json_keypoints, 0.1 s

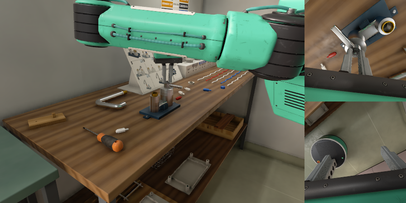R 442 -520 326, 0 0 -100, 0 -100 0, 110. L 525 212 127, 1 -1 -100, 37 93 -1, 14. Base. Camera -168 676 351, 81 -46 -36, -49 -87 1
{"right": {"points": [442.5, -519.9, 446.4, 442.3, -454.8, 326.5, 442.3, -584.8, 326.3]}, "left": {"points": [524.3, 214.0, 247.1, 531.2, 228.0, 126.9, 518.7, 196.6, 127.3]}, "base": [0.0, 0.0, 0.000]}

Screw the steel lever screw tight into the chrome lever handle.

{"right": {"points": [442.4, -519.9, 446.1, 442.2, -454.8, 326.1, 442.2, -584.8, 326.1]}, "left": {"points": [524.3, 213.8, 246.4, 522.0, 229.2, 126.2, 526.8, 195.8, 126.6]}}
